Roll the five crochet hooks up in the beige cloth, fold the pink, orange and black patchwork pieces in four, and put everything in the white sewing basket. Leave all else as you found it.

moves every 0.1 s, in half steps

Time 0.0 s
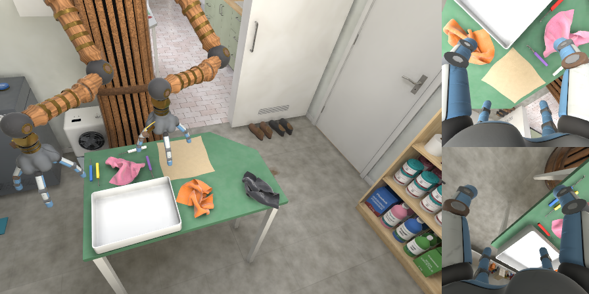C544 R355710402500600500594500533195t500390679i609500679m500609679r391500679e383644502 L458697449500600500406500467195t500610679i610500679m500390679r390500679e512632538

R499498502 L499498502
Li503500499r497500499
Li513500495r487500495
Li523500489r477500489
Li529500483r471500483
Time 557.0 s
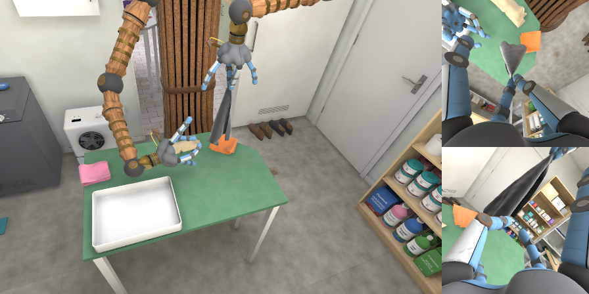C544 R491696454585491552552500415028t500476679i646500658m500524679r354500658e391660505 L525636483500600500467499594000t500506682i615500677m500491683r385500677e614548536

hold
hold
hold
hold
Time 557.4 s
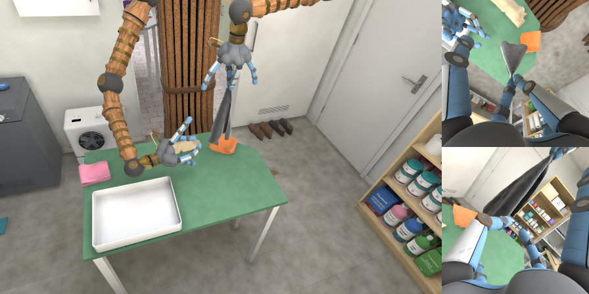C544 R491696454585491552552500415028t500476679i646500658m500524679r354500658e391660505 L525636483500600500467499594000t500506682i615500677m500491683r385500677e614548536

hold
hold
hold
hold
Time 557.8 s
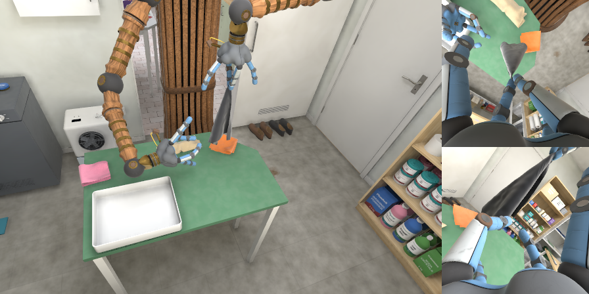C544 R491696454585491552552500415028t500476679i646500658m500524679r354500658e391660505 L525636483500600500467499594000t500506682i615500677m500491683r385500677e614548536

hold
hold
hold
hold
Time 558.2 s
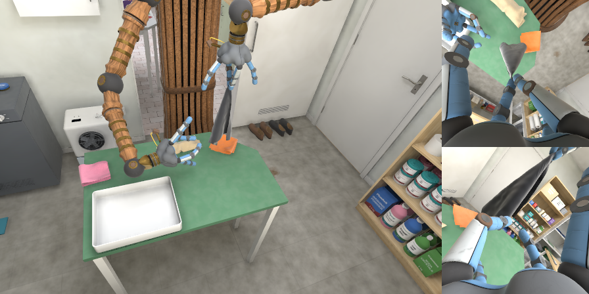C544 R491696454585491552552500415028t500476679i646500658m500524679r354500658e391660505 L525636483500600500467499594000t500506682i615500677m500491683r385500677e614548536

hold
hold
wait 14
R502498506 L501498504500502500500
R505498509 L500498506500504500500
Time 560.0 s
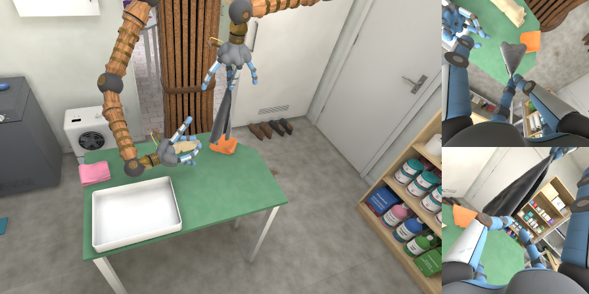C544 R492696454585491552552500415028t500476679i646500658m500524679r354500658e391660505 L525636483500600501468499595000t500506682i615500677m500491683r385500677e614548536

R505500511500498500500 L500498508500506500500
R506502513 L501498510500508500500
R508502512500498500500 L501498510500510500500
R509502516500498500500 L499498511500514500500
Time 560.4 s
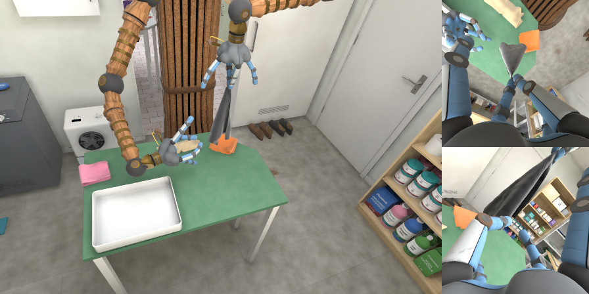C544 R493697456584491553553500415028t500476679i646500658m500524679r354500658e392660505 L525636485500600501474499597000t500506682i615500677m500491683r385500677e614548536

R509502518500498500500 L497498511498514501500
R512504520500496500500 L497498513498516501500
R512504522 L498496515500516500500
R512504522500496500500 L498496515500516500500
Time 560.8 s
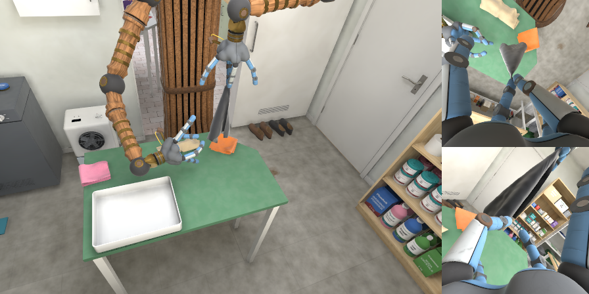C544 R495698460583491555555501416028t500476679i646500658m500524679r354500658e392662507 L524635486500600500485500599000t500506682i615500677m500491683r385500677e615549536

R512504522500496500500 L498498515500518500500
R512506522 L497498513500518500500e499502498
R512506522498496501500 L497498513500516500500
R512504520 L498498515500516500500
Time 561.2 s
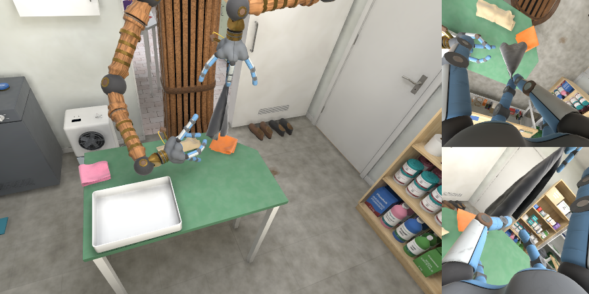C544 R497700464581491557558500418028t500476679i646500658m500524679r354500658e393663508 L523635489500600500499500600000t500506682i615500677m500491683r385500677e615549536

R512504522500496500500 L498498515500518500500
R512504522 L497498513500516500500
R512504520500496500500e508498492 L497498511500514500500
R509504516e508496490 L499498511500512500500
